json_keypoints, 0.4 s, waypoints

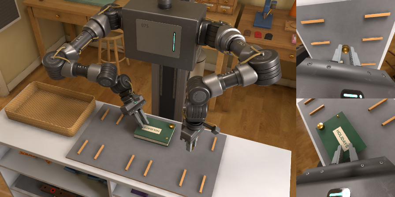R 415 36 51, 23 61 -76, 94 -35 1, 20. L 496 273 86, 0 0 -100, 95 -31 0, 23. Base. Camera 1309 403 1053, -70 -27 -66, -35 94 -1
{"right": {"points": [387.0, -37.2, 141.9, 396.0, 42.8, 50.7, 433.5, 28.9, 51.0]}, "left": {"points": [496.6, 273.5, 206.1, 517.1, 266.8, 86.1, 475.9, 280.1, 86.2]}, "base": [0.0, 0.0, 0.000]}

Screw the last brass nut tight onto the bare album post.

{"right": {"points": [387.7, -36.3, 140.9, 396.1, 42.8, 48.9, 433.6, 29.0, 49.1]}, "left": {"points": [475.4, 207.6, 207.5, 489.2, 215.9, 87.4, 460.1, 199.3, 87.5]}}
